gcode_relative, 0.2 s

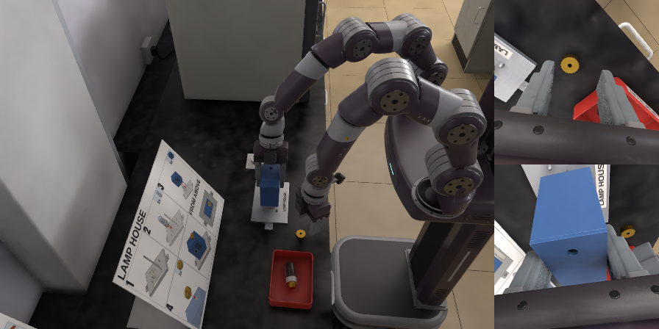R 489 83 109, 0 37 -93, -100 0 1, 58. L 374 197 79, 5 0 -100, -52 85 -3, 51. Base. Camera 438 856 1047, 10 -66 -74, -99 -10 -4

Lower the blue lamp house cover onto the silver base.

T1 G91 G1 X-0.5 Y0.1 Z-9.3 A0.0 B0.0 C0.0 S47.7
